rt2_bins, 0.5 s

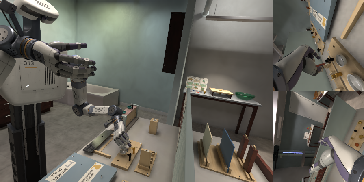R 499 -18 566, 44 89 12, 83 -35 -43, 96, tips 15 -12 123, 21 106 124, 4 106 125, -13 107 122, -28 104 102. L 473 276 91, 73 24 -64, -32 95 0, 14, tips 15 -26 124, 15 -67 126, 6 -43 74, -10 -40 66, -22 -39 60. Base. Camera 878 -285 579, -55 80 -24, 80 59 11

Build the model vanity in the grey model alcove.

0 128 128 128 128 128 128 0 128 128 128 128 128 128 128 128 128 128 128 128 128 128 128 130 127 126 128 128 128 216 128 128 128 128 128 128 128 128 128 128 128 128 128 128 128 128 128 128
